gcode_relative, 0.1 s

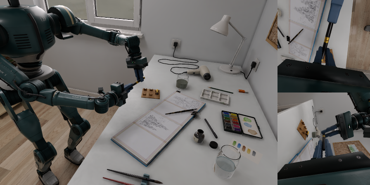R 538 209 899, 3 100 0, -12 0 99, 9. L 540 302 904, 28 0 -96, -96 3 -28, 12. Base. Camera 1007 -449 1368, -45 72 -53, 83 55 3

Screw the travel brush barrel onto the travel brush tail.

T1 G91 G1 X-0.1 Y1.1 Z0.8 A-0.3 B-11.9 C0.1 S24.0
T2 G91 G1 X0.0 Y0.0 Z0.0 A0.0 B0.0 C0.0 S0.0
